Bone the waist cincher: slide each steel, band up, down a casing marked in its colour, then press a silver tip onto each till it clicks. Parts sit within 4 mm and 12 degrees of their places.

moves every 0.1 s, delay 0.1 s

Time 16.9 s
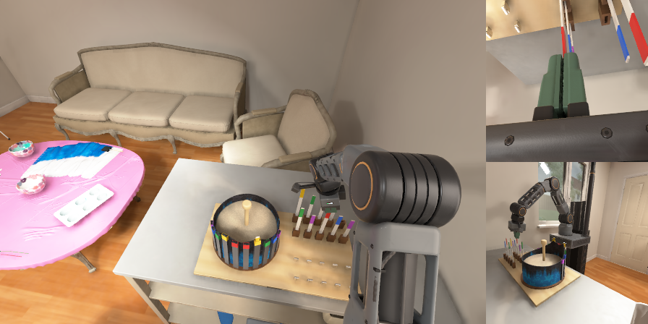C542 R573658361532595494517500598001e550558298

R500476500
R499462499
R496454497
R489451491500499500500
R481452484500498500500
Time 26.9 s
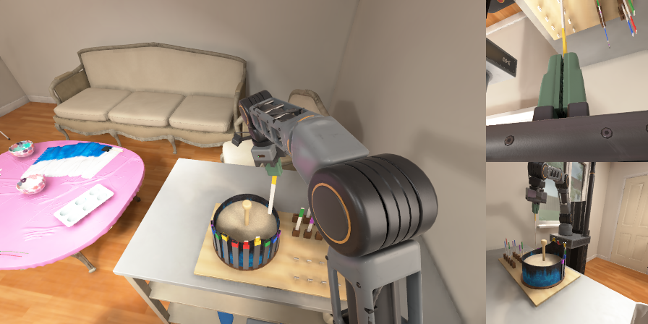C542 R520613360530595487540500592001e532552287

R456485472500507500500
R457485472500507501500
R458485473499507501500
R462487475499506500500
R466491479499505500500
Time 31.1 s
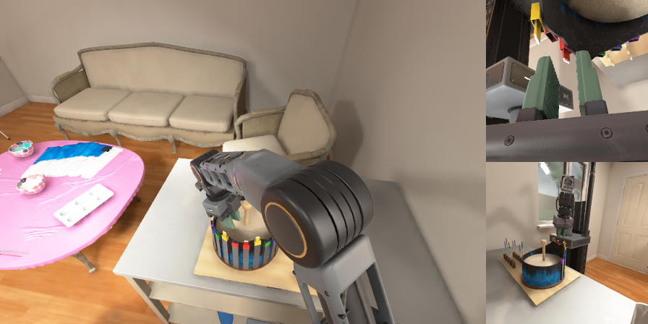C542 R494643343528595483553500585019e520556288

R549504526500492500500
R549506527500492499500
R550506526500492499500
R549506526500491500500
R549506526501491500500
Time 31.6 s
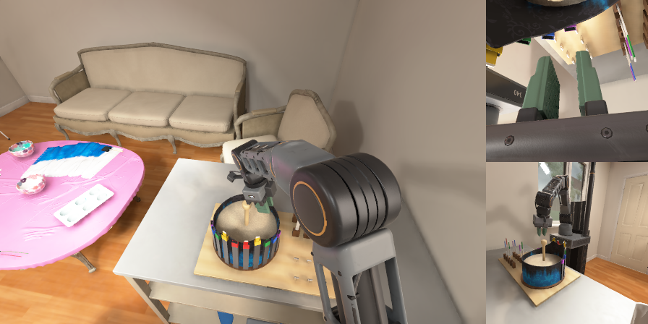C542 R520645356530595486540501591019e529556293

R549506527501491499500
R549506527501492499500
R549506527501492499500
R548506526500492500500
R544507524500493500500
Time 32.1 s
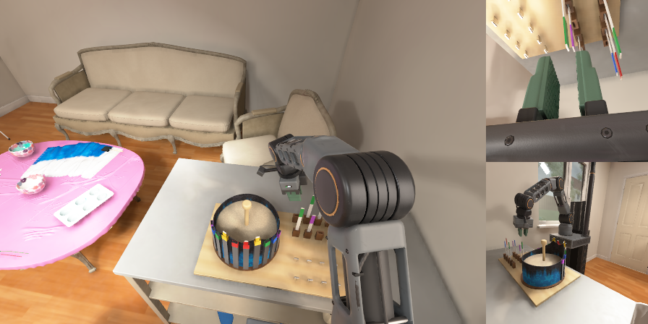C542 R546648370531595492526500597019e538560300

R538507520501495500500
R526509514501497499500
R514510508
R505508504
hold
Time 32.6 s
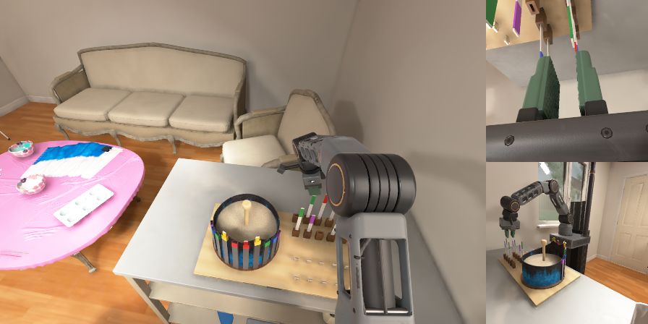C542 R563653378532595494518500598019e545566307

hold
hold
R499507501
R500514503
R500519503
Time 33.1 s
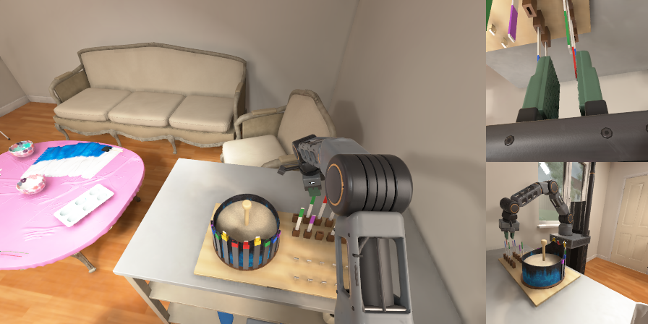C542 R564655379532594494518500598019e545567308

R500517501500500500480
R500513500
R500507500
hold
hold
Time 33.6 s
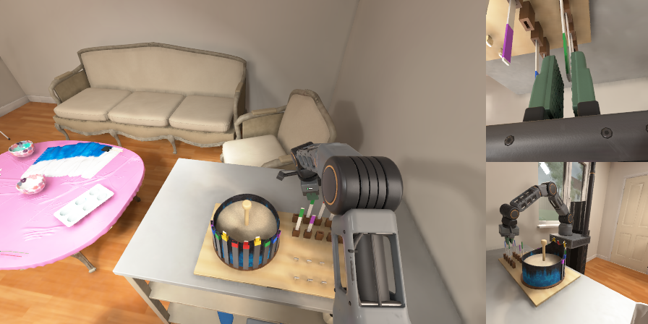C542 R564662380532594494518500598007e545570310

R500500500
hold
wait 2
R500490500
R500477500
R499463499
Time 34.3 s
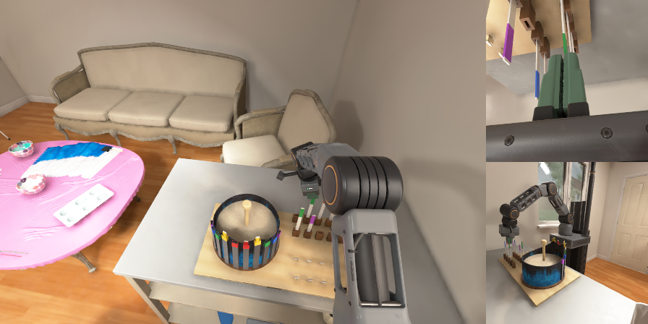C542 R564661380532594494518500598001e545570310

R498454499500502500500
R492450497500504500500
R486450494500507500500
R478454490500508500500
R471458488500509501500
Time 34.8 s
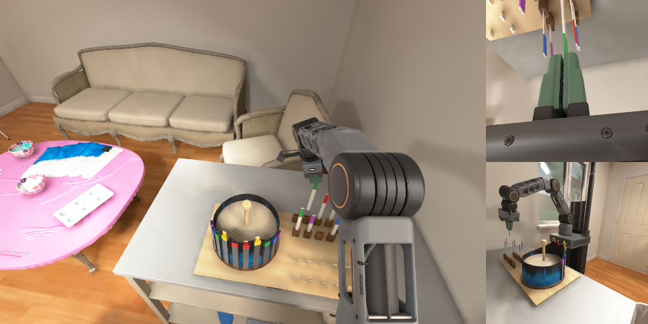C542 R560637378532594493523500597001e544562302

R465464485499509501500
R461468483499510500500
R458473482500510500500
R456477482500510500500
R455480481499511500500
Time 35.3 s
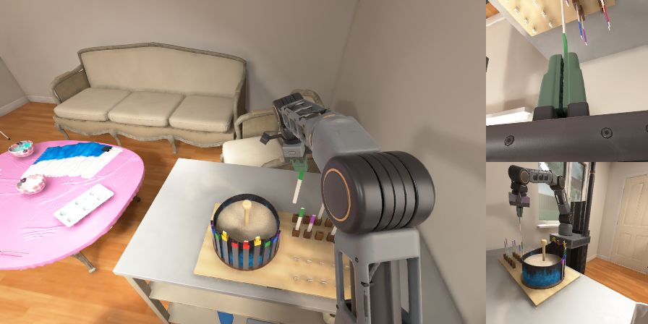C542 R542618370530595488540500592001e538556294

R453483481499511500500
R452486480500511501500
R452487479500511501500
R452489479499511500500
R451491480499510500500
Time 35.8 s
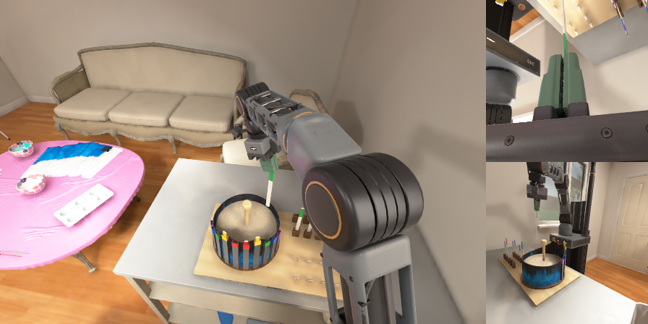C542 R517609360527595482557499582001e530554289

R451495480499510501500
R451498480500509501500
R452505480500509500500
R455512481499508500500
R465520486499507501500
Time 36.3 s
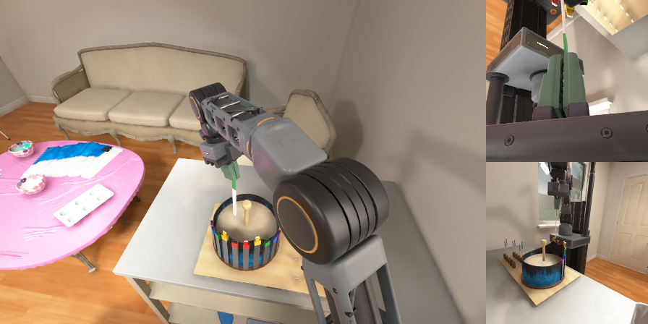C542 R490607349523595477571499571001e521555288

R477525491500506501500
R488524495
R495519498500502500500
R499511500
R500506500
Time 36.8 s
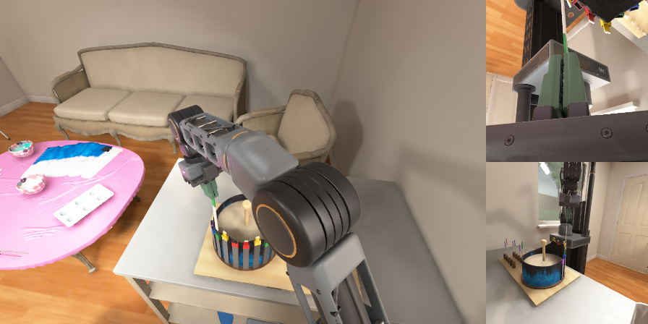C542 R479618345521594475577500564001e516558289

hold
hold
hold
R501502500
R501506500499500500500
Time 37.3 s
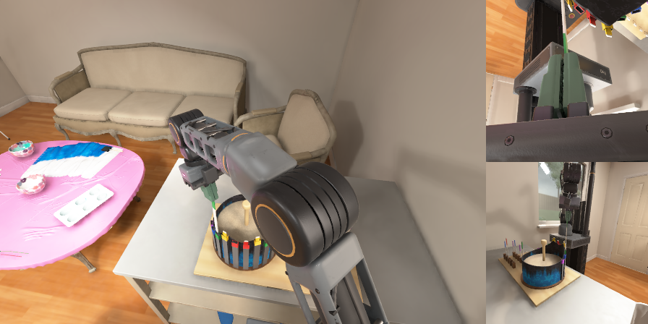C542 R479620345521595475577500564001e516558289

R501512500
R500518500
R500527500
R500535500
R500539501
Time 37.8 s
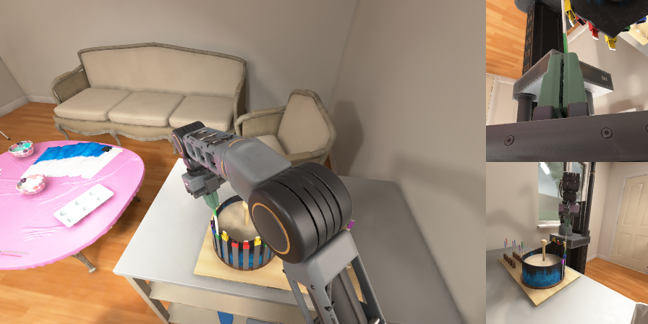C542 R479630345521594474577500564001e515559291

R500540500
R500540500
R500540500
R500538500
R500534500
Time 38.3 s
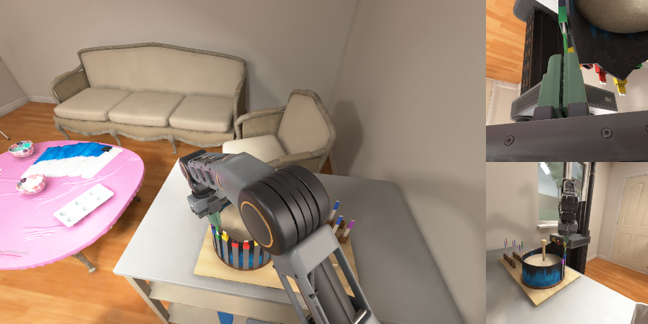C542 R479651345521594474577500564001e512565295

R500524500
R500514500501500500519
R500506500
R500502500500500500500
R500501500
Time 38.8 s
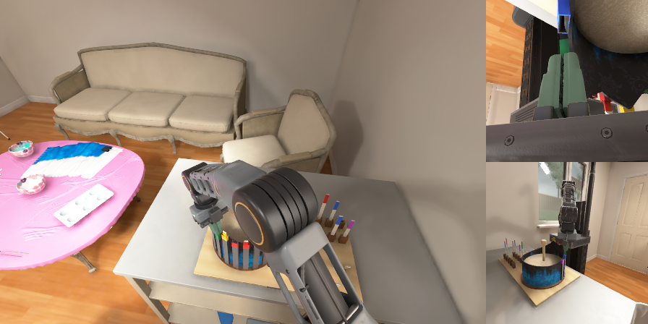C542 R479661345521594475577500564001e510569298

hold
hold
hold
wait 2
R500490500
R501478501
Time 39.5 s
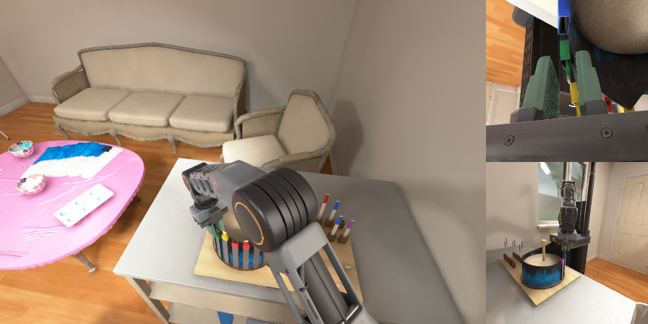C542 R479661345521594474577500564019e510569298

R506465503500497500500
R512459507500495500500
R521461513500494500500
R530468518500493500500
R539478523500492500500
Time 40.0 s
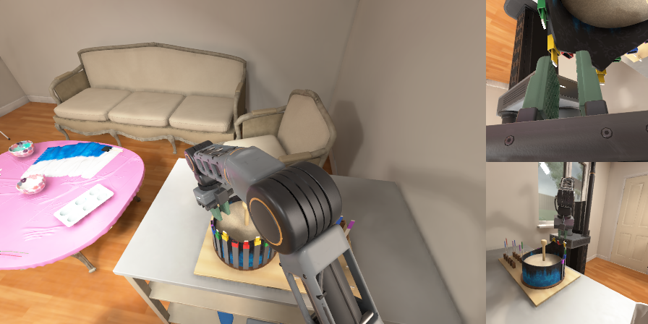C542 R486642349523594476572500569019e515563295

R544486525500491500500
R547494525500491499500
R548499523500491499500
R549503521501490500500
R550506518501490500500
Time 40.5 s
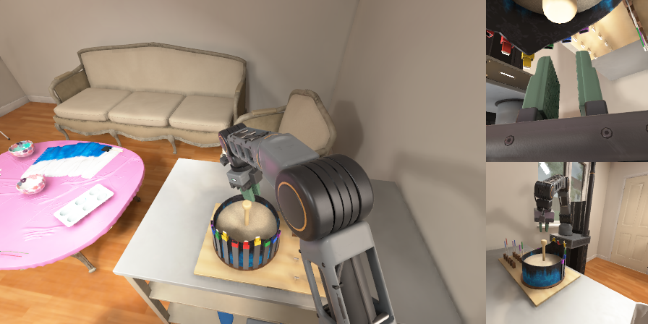C542 R510637361526594480560501580019e524561297

R550509515501490499500
R550511511500490499500
R551512507500490500500
R552513504501490500500
R552513501501490500500
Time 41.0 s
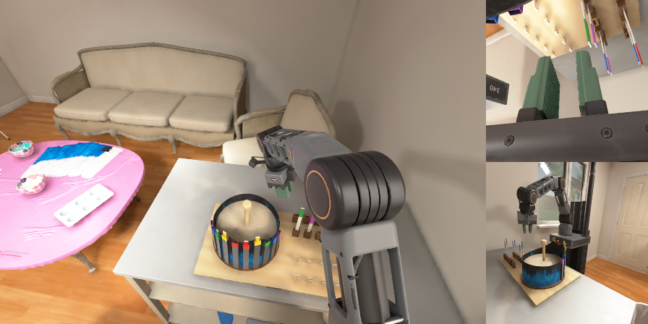C542 R537643367529595485544500590019e534560299

R551512497500490500500
R551511494500491499500
R551512492500491499500
R550512490500491500500
R549511488501492500500
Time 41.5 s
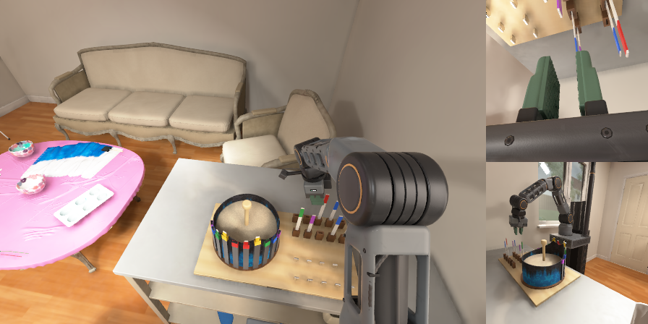C542 R564649364531595491527501596019e545558297

R544511488501494499500
R537511489500495499500
R525512493
R514512497500498500500
R505508499
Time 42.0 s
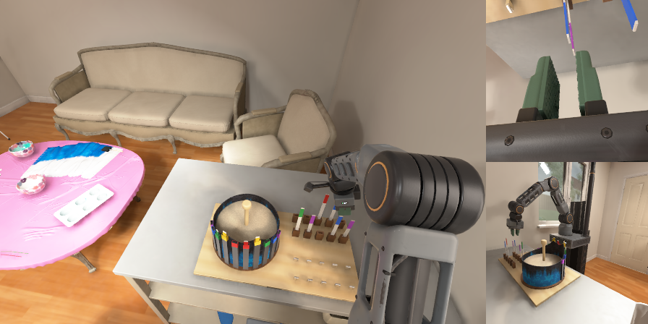C542 R583656359532595494518500598019e553557296

hold
hold
hold
hold
R500507501
R499514502
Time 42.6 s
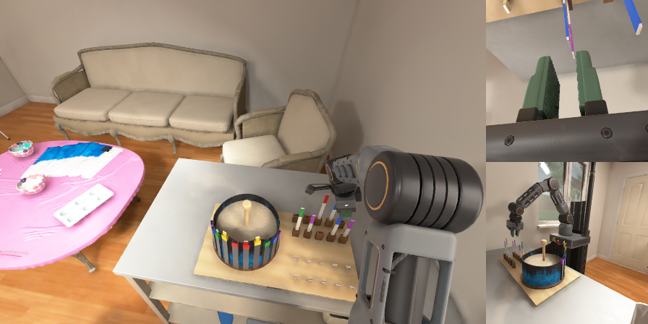C542 R584657359532595494517500599019e554558296

R499518502
R500517501500500500480
R500512500
R500507500
hold
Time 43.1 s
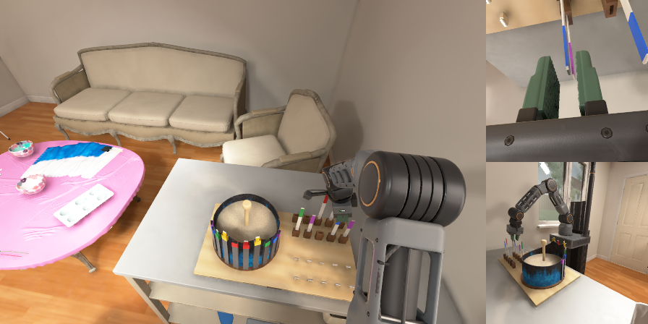C542 R584665359532595494517500599017e555561300

hold
hold
hold
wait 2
R500489500
R500476500
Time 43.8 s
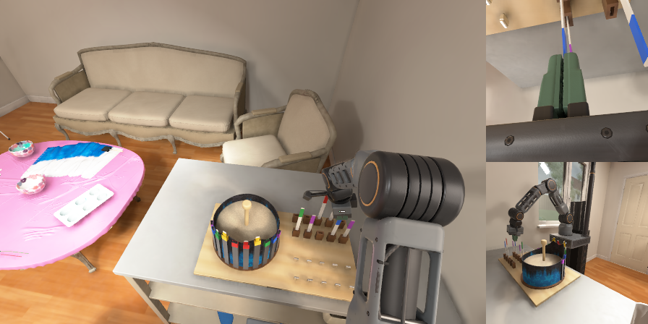C542 R584665359532595494517500599001e555561301

R499461500500502500500
R497452500500503500500
R491447499500506500500
R483448498500509500500
R472454497500511500500
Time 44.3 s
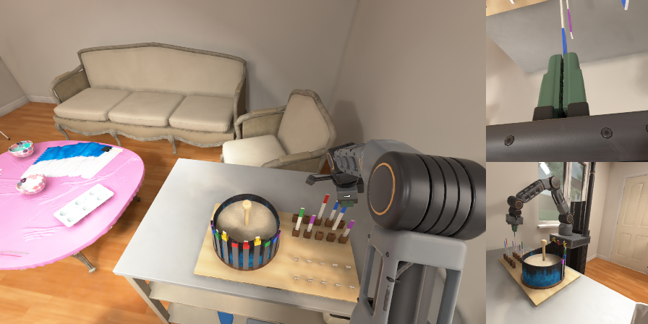C542 R582645359532595493522500598001e552554291

R463460497499512500500
R456468496499513500500
R451476495500514500500
R447484495500514500500
R445489495499514501500
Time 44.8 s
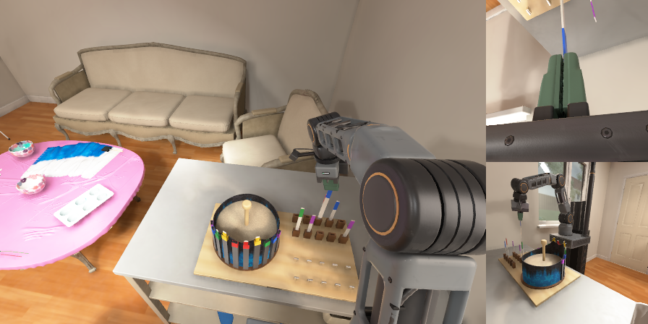C542 R562625357530594486543499590001e545550284

R444494496499515501500
R444497496500515501500
R443500495500515500500
R443502495499515500500
R443503495499515501500
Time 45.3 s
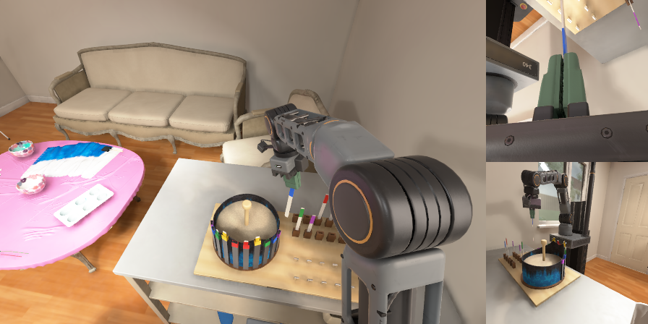C542 R532621355525595479566499576001e536551286

R443504496500514501500
R443504495500514500500
R443504496500513500500
R443503496500513501500
R444503495500512501500
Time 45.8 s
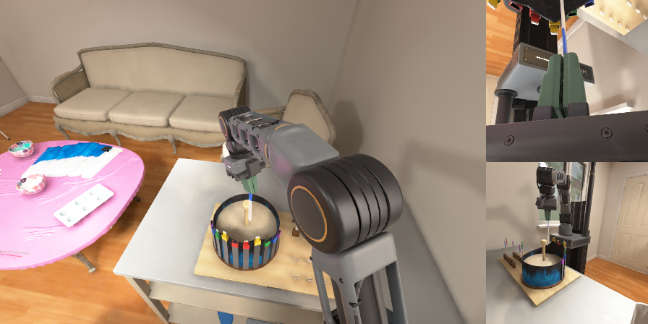C542 R502622353519594473582499557001e526556291

R448504496500511501500
R455505497500509501500
R468508498500505500500
R481510498500503500500
R492508500
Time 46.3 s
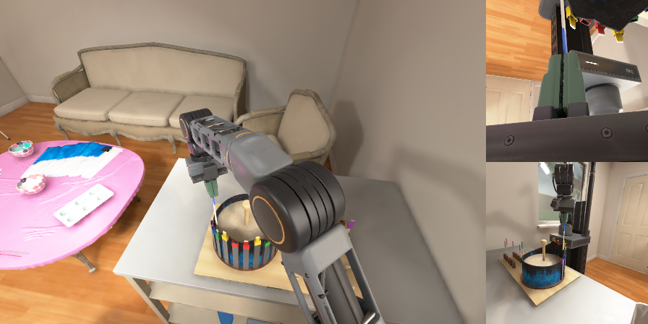C542 R477624351514595471591499542001e515563295

R498505500500500501500
hold
hold
hold
R501503500
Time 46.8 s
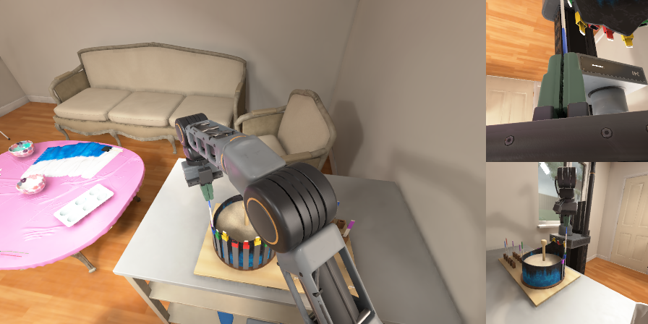C542 R475626351513595470591500541001e514564296

R500507500
R500512500
R500517500
R500527500
R500535500
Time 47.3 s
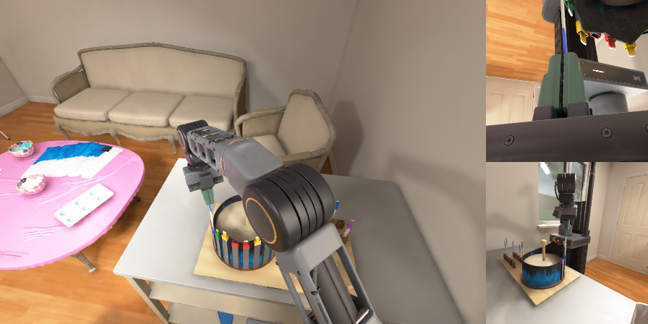C542 R475633351513595471591500541001e513565296

R500536500
R500533500
R500531500
R500532500
R500533501
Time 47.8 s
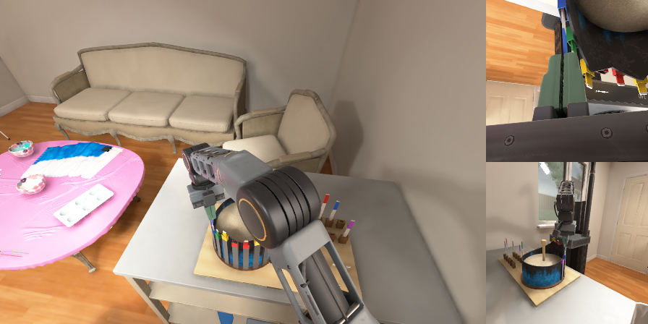C542 R475651351513595470591500541001e511570300

R500532500
R501524500
R500514500500500500519
R500507500
hold
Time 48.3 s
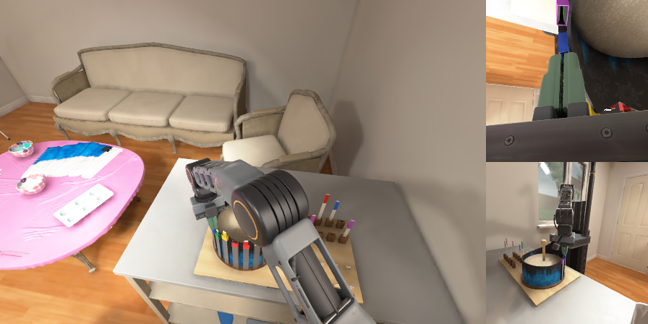C542 R475664351513595470591500541001e509575304

R500501500
hold
hold
hold
hold
hold
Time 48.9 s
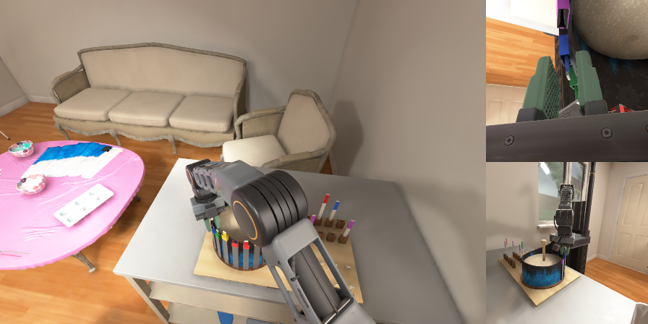C542 R475664351513595470591500541019e509575304

R500489500
R502477500500502500500
R508466502500508500500
R516461504500515500500
R528464507500522500500
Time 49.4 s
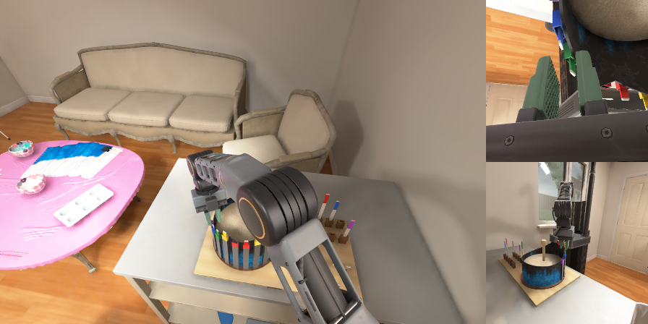C542 R477654351511595470594500534019e511571302

R539470509500526500500
R547479511499528500500
R550486513499530500500
R551492513499532500500
R551495513500533500500
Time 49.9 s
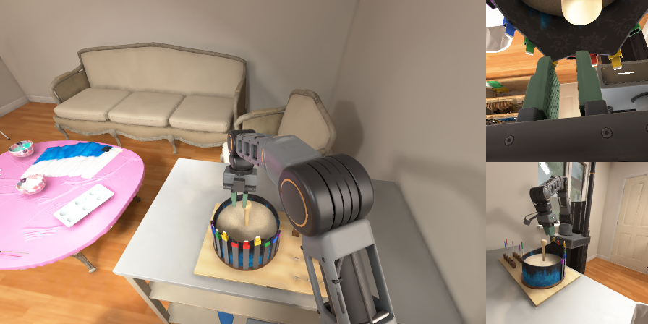C542 R500641357494595468599500483019e526562299

R551498514500533500500
R551500514500533500500
R552502515500534500500
R552502515500534499500
R552503514500533499500
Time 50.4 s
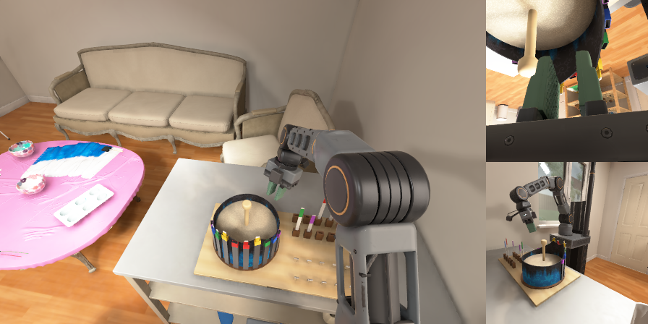C542 R527641364476594477570500428019e541558298

R552503514500533500500
R552503515500532500500
R553503515500531500500
R553504515500529500500
R552505514500527500500
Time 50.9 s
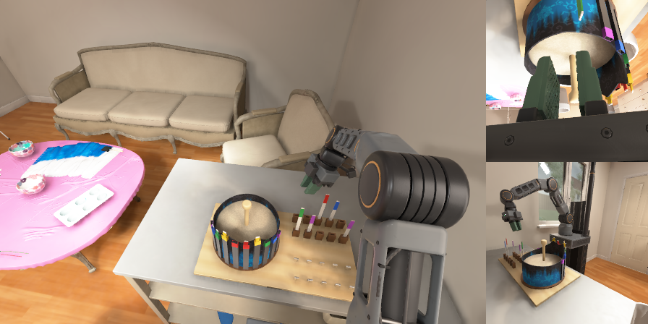C542 R555642371467594494517500401019e554560299

R547508513500523499500
R539511511500519499500
R525513507500512500500
R512514503
R504509501501501499500
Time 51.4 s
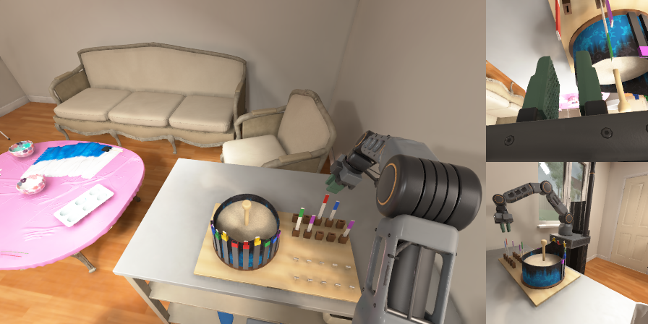C542 R575648377467594505483499401019e563565302

hold
hold
hold
R498503502
R497507503
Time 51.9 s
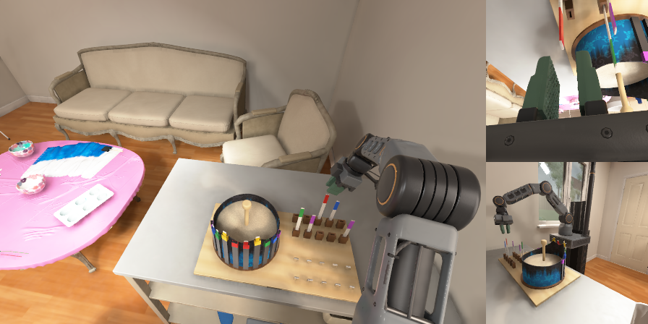C542 R576649377468595506483500402019e564565303

R497509503
R498510502
R499513501
R500516501500500500480
R500512500
